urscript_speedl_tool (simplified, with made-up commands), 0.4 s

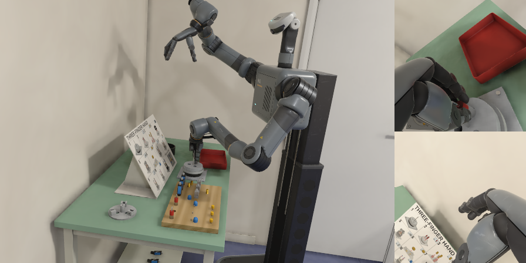R -63 92 1397, 0 100 0, -98 0 -18, 96, tips 17 -13 122, 29 106 123, 6 107 125, -18 107 121. L 45 584 1506, -1 100 4, 8 4 -100, 7, tips 17 -36 124, 25 -59 124, 6 -59 124, -14 -43 56. Base. Camera 679, 2 29 96, 100 -8 0

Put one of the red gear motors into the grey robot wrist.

right: speedl(in_tool([0.000, 0.000, 0.000, 0.00, 0.00, 0.00]), a=5)
right: rq_move(0)
right: set_thumb([0.000, 0.000, 0.000])
right: set_index([0.000, 0.000, 0.000])
right: set_middle([0.000, 0.000, 0.000])
right: set_ring([0.000, 0.000, 0.000])
left: speedl(in_tool([0.000, 0.001, 0.027, 0.00, 0.00, 0.00]), a=5)
left: rq_move(255)
left: set_thumb([0.000, 0.000, 0.000])
left: set_index([0.000, 0.000, 0.000])
left: set_middle([0.000, 0.000, 0.000])
left: set_ring([0.000, 0.000, 0.000])
set_base([0.000, 0.000, 0.000])
